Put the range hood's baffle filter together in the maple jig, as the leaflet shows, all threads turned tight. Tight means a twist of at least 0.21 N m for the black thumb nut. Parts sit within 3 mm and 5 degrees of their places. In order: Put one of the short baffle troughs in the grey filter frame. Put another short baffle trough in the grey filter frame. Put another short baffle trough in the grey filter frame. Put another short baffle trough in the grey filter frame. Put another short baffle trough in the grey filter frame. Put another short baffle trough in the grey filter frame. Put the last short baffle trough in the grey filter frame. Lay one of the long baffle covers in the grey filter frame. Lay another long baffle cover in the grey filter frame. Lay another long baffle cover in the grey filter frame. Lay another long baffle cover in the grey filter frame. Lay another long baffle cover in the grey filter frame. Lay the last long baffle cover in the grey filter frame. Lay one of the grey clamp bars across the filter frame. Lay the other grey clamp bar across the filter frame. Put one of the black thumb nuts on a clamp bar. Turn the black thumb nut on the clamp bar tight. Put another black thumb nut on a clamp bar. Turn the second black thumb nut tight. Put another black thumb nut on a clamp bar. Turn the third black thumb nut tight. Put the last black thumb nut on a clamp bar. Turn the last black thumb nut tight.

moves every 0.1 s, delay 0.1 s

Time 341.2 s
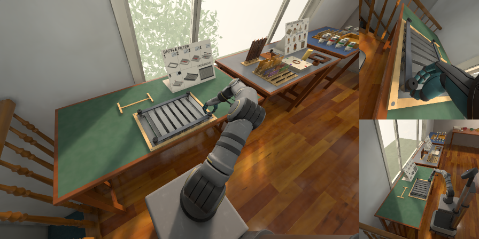C549 R547651394500600500400500507023t510523604i520559605m506558605e553580324

Ri500499500m500494500
Rt503503499i500498499m500499499
Rt501508498i500497499m500498498
Rt500509498
R500500499500501500500m500497499
R499500499500508500500m500496499
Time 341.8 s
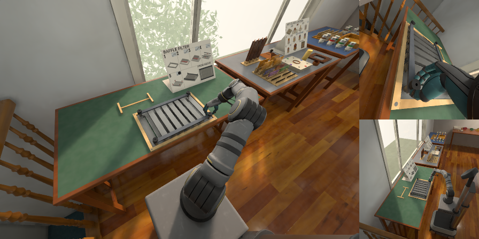C549 R547651392500600500400500504022t511522604i520557605m505556605e553579323

R499500499500517500500
R499500499500529500500
R499499499499540500500
R499499500499552500500
R499499500500561500500
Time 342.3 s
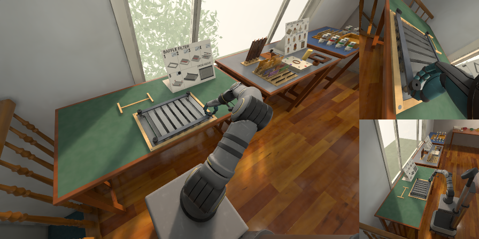C549 R547651392500600500406500535020t509523604i520556605m505555605e553573319

R499500499500566500500
R500500498500569500500t506506500
R500500498500570500500i499499500
R499500498500568500500t508506500
R499500498500560500500t508506499
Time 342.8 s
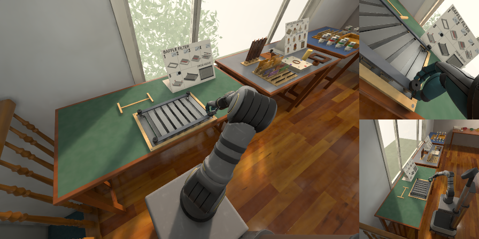C549 R547651392500600498476502597020t507523604i520556605m506555605e540558308

R499500499501551500500t508506499
R499500500501543500500
R499500500501540499500e442500510
R500499500501539499500
R500498500501540499500
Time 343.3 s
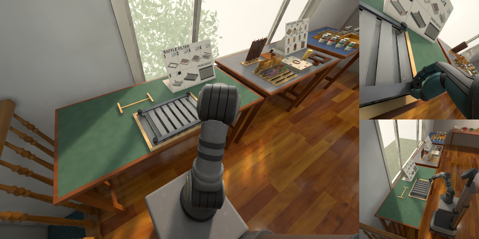C549 R547652392499600498537502593021t511524604i520557606m506557605e519556310

R500498501501541499500e431521513
R500498501501548498500
R500497501501557498500t503505499i499496499
R500496501501564497500e433557523
R498496503501567497500
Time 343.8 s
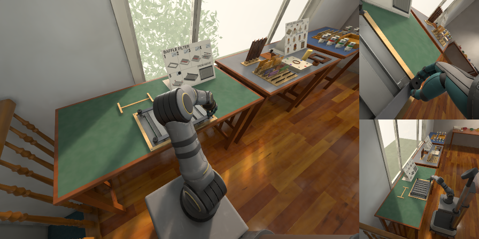C549 R548652391498600498582503558020t510523604i520558605m506554604e497564315

R498496503501563497500t504506499m500499500
R498497503501556498500
R498498502501543498500m500499500
R498499502501530499500t507506499
R499499502501518499500t508506499
